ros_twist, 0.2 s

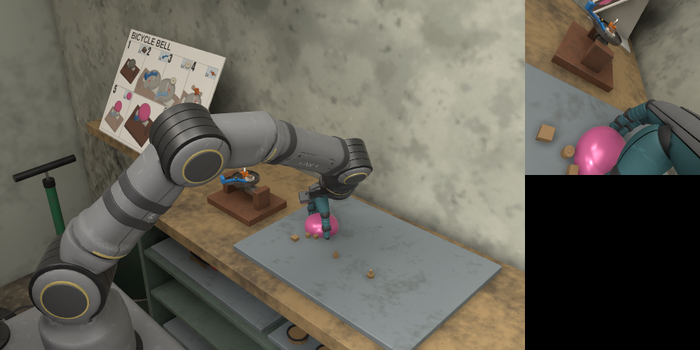R 537 -39 26, 0 0 -100, 49 87 0, 70, tips 12 -1 105, 17 81 106, 3 82 105. Base. Camera -153 -652 634, 58 66 -48, 74 -68 -3

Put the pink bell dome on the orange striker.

twist: {linear: {x: 0.000, y: 0.000, z: 0.000}, angular: {x: 0.00, y: 0.00, z: 0.00}}
gripper: {position: 0.047}
thumb: {thumb_x: 0.000, thumb_y: 0.010, thumb_z: -0.001}
index: {index_x: 0.002, index_y: -0.022, index_z: 0.002}
middle: {middle_x: 0.000, middle_y: -0.017, middle_z: 0.000}
cmd_vel: {linear: {x: 0.000, y: 0.000}, angular: {z: 0.00}}
